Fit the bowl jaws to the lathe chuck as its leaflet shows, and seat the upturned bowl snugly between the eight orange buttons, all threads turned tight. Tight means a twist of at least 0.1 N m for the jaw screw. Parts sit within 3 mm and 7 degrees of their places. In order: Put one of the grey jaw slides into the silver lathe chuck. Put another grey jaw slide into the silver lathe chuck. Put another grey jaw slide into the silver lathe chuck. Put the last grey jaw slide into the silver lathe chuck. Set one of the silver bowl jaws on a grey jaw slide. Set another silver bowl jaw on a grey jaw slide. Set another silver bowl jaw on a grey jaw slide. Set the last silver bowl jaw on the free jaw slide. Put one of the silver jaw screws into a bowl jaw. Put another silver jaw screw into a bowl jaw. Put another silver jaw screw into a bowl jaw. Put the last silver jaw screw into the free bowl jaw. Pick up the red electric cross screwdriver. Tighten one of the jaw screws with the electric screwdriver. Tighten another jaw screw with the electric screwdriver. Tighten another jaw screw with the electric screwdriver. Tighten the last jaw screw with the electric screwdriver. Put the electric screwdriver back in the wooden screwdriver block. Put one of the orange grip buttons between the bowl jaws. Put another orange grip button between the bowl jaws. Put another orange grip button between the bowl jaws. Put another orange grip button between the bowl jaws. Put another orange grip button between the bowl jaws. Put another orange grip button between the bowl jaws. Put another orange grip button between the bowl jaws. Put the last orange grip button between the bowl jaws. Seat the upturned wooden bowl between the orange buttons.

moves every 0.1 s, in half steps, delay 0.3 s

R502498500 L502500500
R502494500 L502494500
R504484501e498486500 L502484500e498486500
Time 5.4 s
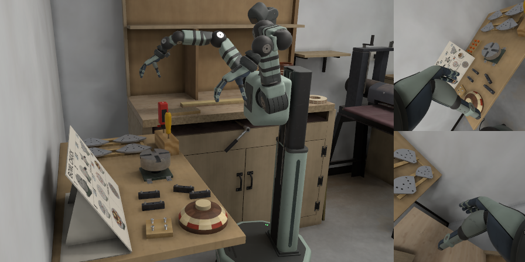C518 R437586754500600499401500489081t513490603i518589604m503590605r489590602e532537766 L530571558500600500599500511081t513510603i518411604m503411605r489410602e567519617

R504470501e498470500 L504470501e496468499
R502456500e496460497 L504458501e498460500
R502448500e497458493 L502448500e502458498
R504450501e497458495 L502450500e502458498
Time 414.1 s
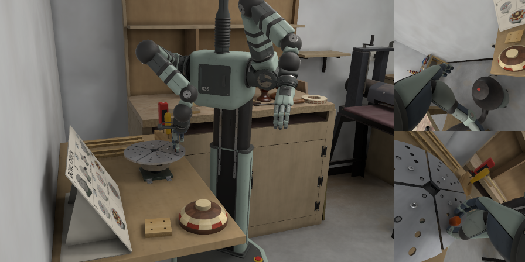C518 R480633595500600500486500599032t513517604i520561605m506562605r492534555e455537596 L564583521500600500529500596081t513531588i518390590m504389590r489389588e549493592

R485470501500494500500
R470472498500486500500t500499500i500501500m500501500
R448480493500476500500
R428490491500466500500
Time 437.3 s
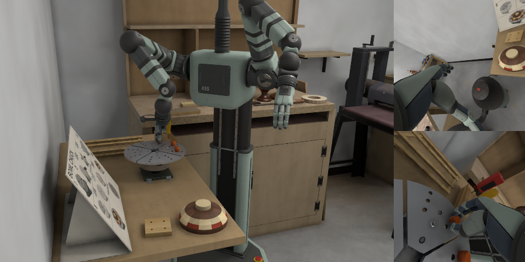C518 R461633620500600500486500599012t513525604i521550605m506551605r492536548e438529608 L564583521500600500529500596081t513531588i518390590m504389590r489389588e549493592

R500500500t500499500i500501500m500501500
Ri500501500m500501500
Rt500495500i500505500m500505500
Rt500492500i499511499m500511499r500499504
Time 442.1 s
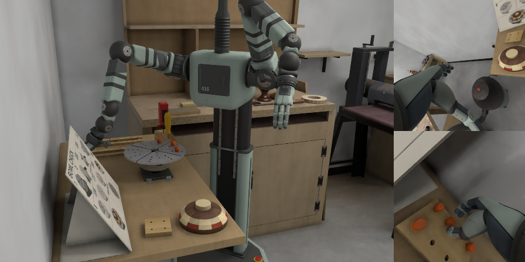C518 R388650580500600500405500469033t513517604i520562605m506562605r492534555e427539613 L564583521500600500529500596081t513531588i518390590m504389590r489389588e549493592

hold
hold
Rt500501500i500499500m500499500
Rt500504500i500496500m500496500
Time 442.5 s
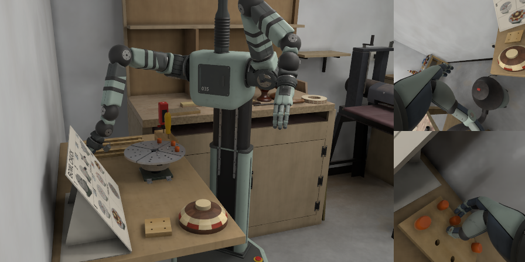C518 R388654580501600500405501469033t513517604i520562605m506562605r492534555e426542613 L564583521500600500529500596081t513531588i518390590m504389590r489389588e549493592

Rm500496500
Rt500504500i500496500m500496500
Rt500503500i500496500m500496500
Rt500503500i500496500m500496500
Rt500503500i500496500m500496500
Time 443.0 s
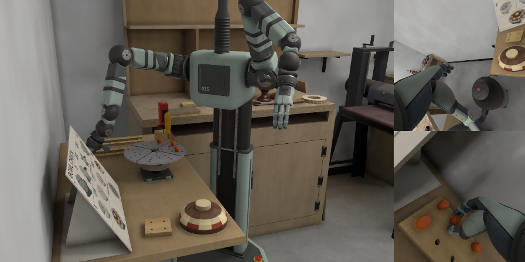C518 R388654580501600500405501469026t513520604i520558605m505559605r492534555e426542613 L564583521500600500529500596081t513531588i518390590m504389590r489389588e549493592

Rt500503500i500496500m500496500
Rt500503500i500496500m500496500
Rt500504500i500496500m500495500
Rt500501500i500499500m500499500
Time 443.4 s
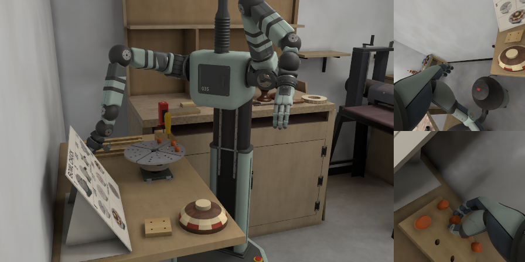C518 R388654580501600500405501469017t513523604i520553605m505554605r492534555e426542613 L564583521500600500529500596081t513531588i518390590m504389590r489389588e549493592

Rt500507498i500497499m500497498r500500499
Rt501514496i499494498m499494497r500500498
Rt501518494i499492497m499492496
Rr500500498
Rt502517494i498491497m500491496r500500498
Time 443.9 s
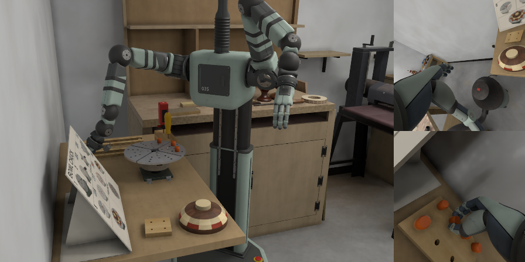C518 R388654580501600500405501469014t513525604i520551605m505552605r492534554e426542613 L564583521500600500529500596081t513531588i518390590m504389590r489389588e549493592

Ri498491497r500500498
Rr500500498
Rr500500498
hold
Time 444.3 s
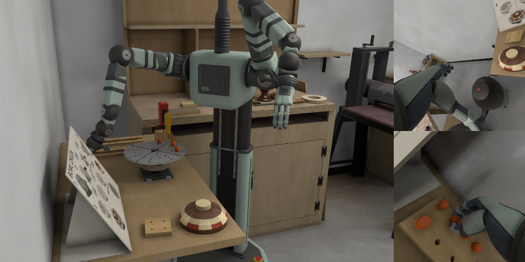C518 R388654580501600500405501469012t513526604i520551605m505551605r492534552e426542613 L564583521500600500529500596081t513531588i518390590m504389590r489389588e549493592

R502494500r500500498
R502486500
R502478502
R504470503500502502500r500501499
R514462503500508502500
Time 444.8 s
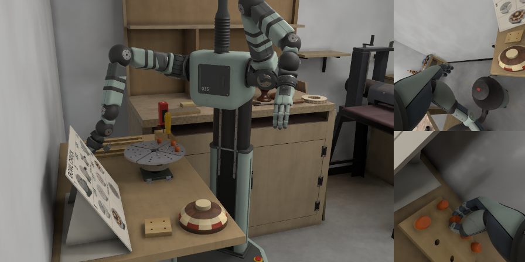C518 R388653580501600500405501469013t513526604i520551605m505552605r492534549e427541613 L563583521500600500529500596081t513531588i518390590m504389590r489389588e549493592

R528454502500516500500
R551450500500528500500
R571450500500540500500r500501499
R592448500502554500500
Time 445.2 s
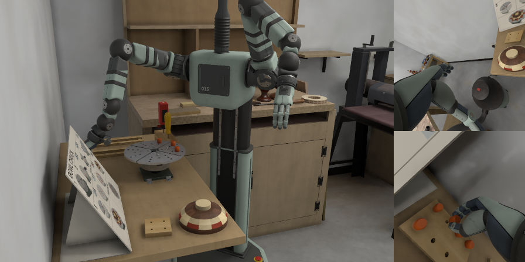C518 R390646580500600499404500473013t513526604i520551605m505551605r492535548e428537614 L563583521500600500529500596081t513531588i518390590m504389590r489389588e549493592

R608448502502562500500
R614448501502566500500
R614452503502568500500
R616460503500570500500
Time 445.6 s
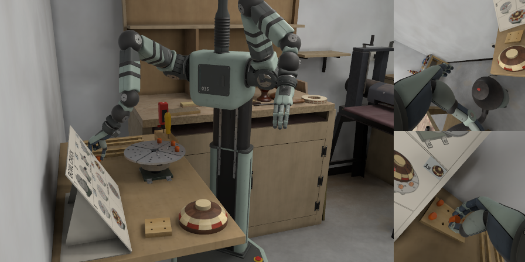C518 R407635579501600499400501507012t513526604i520551605m505551605r492536547e437529609 L564583521500600500529500596081t513531588i518390590m504389590r489389588e549493592

R616470503500570500500
R614482503500568500500e559510471
R614490501500568498500e552516474
R616496501500568498500e543520478
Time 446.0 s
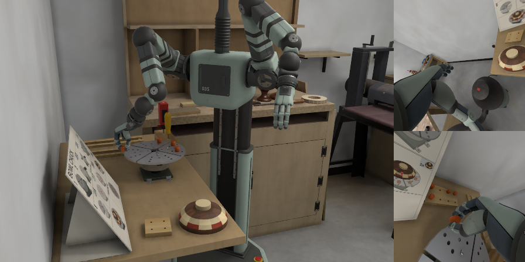C518 R436625579499600499421500561012t513526604i520551605m505551605r492536547e454525602 L564583521500600500529500596081t513531588i518390590m504389590r489389588e549493592

R612502503500564498500e533522480
R593506503500554498500
R575508503500544498500
R548510504500532498500
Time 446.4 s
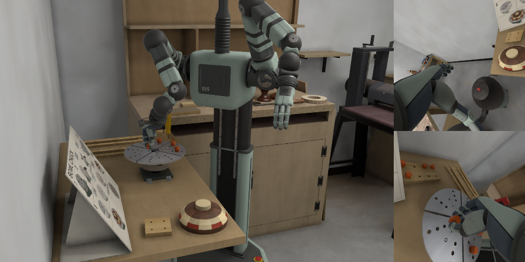C518 R458623579499600499455500590012t513526604i520551605m505551605r492536547e462527598 L564583521500600500529500596081t513531588i518390590m504389590r489389588e549493592

R528510504500518498500
R514510503500508498500
R504506503
hold
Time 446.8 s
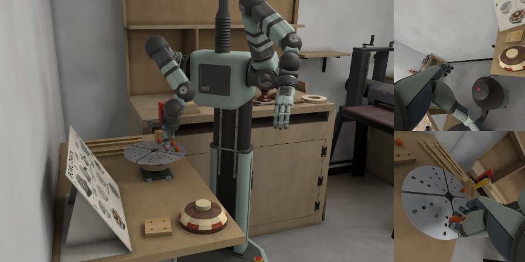C518 R473625579499600500485500599012t513526604i520551605m505551605r492536547e463533595 L564583521500600500529500596081t513531588i518390590m504389590r489389588e549493592

R499500504
hold
hold
hold
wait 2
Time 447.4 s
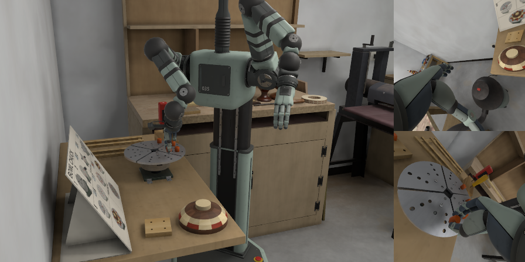C518 R473626579500600500486500599012t513526604i520551605m505551605r492536547e463534595 L564583521500600500529500596081t513531588i518390590m504389590r489389588e549493592

hold
hold
R497500504
Rt500516494i498490496m500492497r500501500
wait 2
R499500504
R497504504
R496508501
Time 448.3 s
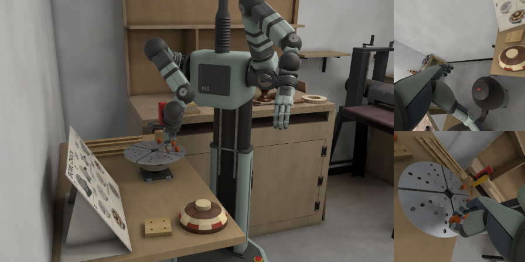C518 R473627579500600500486500599013t512526604i520551605m506552605r492536547e463534595 L564583521500600500529500596081t513531588i518390590m504389590r489389588e549493592

R496508501t503517494i499491497
R497508504
R499508504
R499508504
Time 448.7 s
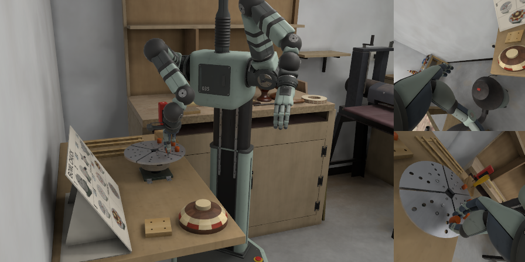C518 R472628579500600500486500599013t512526604i520551605m506552605r492537547e463535594 L564583521500600500529500596081t513531588i518390590m504389590r489389588e549493592

R499508504
R500510502
R500510502
R499508504
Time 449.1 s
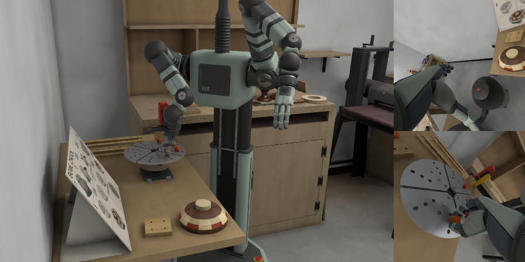C518 R472630579500600500486500599012t513526604i520551605m506552605r492537547e463536594 L564583521500600500529500596081t513531588i518390590m504389590r489389588e549493592

R499508504
R499506504
hold
hold
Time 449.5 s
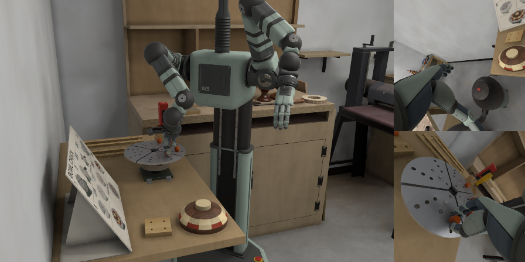C518 R472632579500600500486500599012t513526604i520551605m506552605r492537547e463538594 L564583521500600500529500596081t513531588i518390590m504389590r489389588e549493592

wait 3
Rt501509498i499495499m499495499
Rt501500500i500499500m500499500
Rt500499500i500501500m500501500
hold
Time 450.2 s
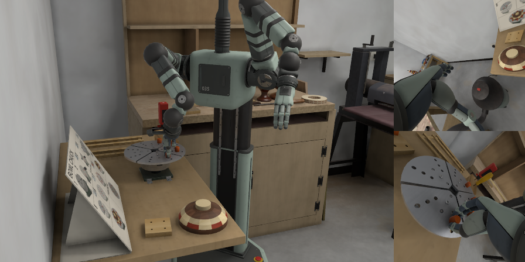C518 R472633579500600500486500599013t513526604i520551605m506552605r492537547e463539593 L564583521500600500529500596081t513531588i518390590m504389590r489389588e549493592

Rt500500499i500501500m500501500
Rt500499500i500501500m500501500
R500500502t500495500i500506500m500506500
Rt500492500i500508499m500510499r500499504
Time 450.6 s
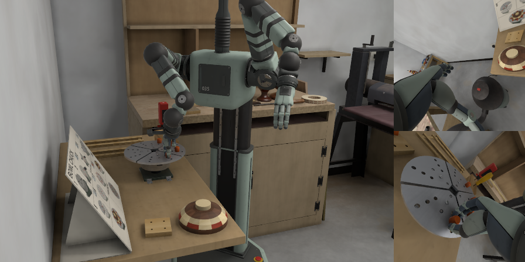C518 R472633579500600500486500599016t513524604i521553605m506553605r492537547e463539593 L564583521500600500529500596081t513531588i518390590m504389590r489389588e549493592

Rt500494501i500507500m500508500
Rt500497500m500504500r500499504
Rr500499504
Ri499501500m500499500r500499504
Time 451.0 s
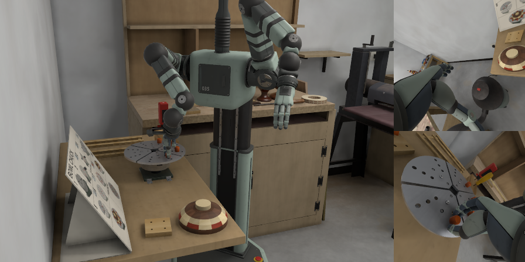C518 R472633579500600500486500599025t513520604i521557605m506558605r492536548e463539593 L564583521500600500529500596081t513531588i518390590m504389590r489389588e549493592

Rr500499503
Rr500499502
hold
hold
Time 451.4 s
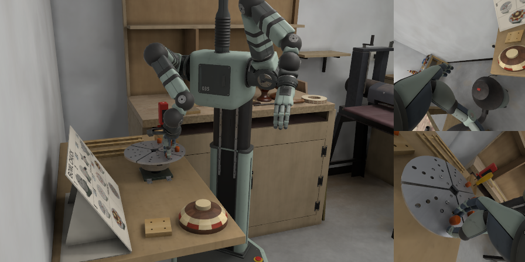C518 R472633579500600500486500599032t513517604i520561605m506562605r492535553e463539593 L564583521500600500529500596081t513531588i518390590m504389590r489389588e549493592

R499494504
R499488504
R497480504
R495474503
R487470505498492500500
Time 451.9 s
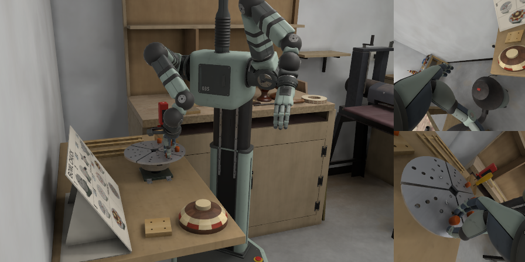C518 R472632579500600500486500599032t513517604i520562605m506561605r492534555e463538593 L564583521500600500529500596081t513531588i518390590m504389590r489389588e549493592

R474472507500484500500t500499500i500501500m500501500
R453480509500474500500
R432490511500462500500
R414500513500450500500
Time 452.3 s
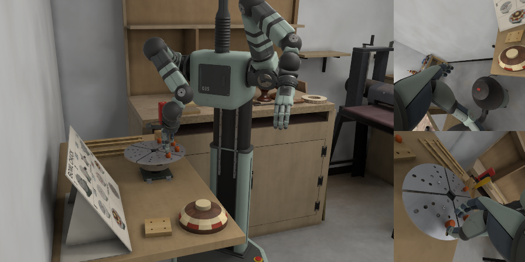C518 R470626579500600499482501598032t513517604i520562605m506561605r492534555e462534595 L564583521500600500529500596081t513531588i518390590m504389590r489389588e549493592

R401506514500444500500
R397508516500442500500
R397510516500440500500
R397510516500440500500
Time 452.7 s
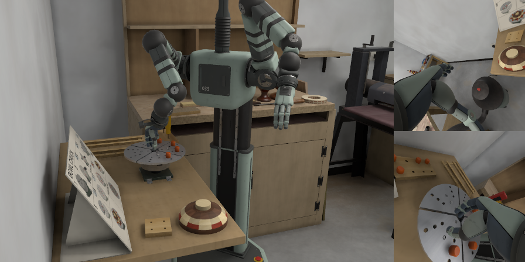C518 R451625582500600500447500585033t513517604i520563605m506562605r492534555e460527599 L564583521500600500529500596081t513531588i518390590m504389590r489389588e549493592

R399512516498442500500
R401518516498442500500
R403526515500442500500
R403532513500444500500
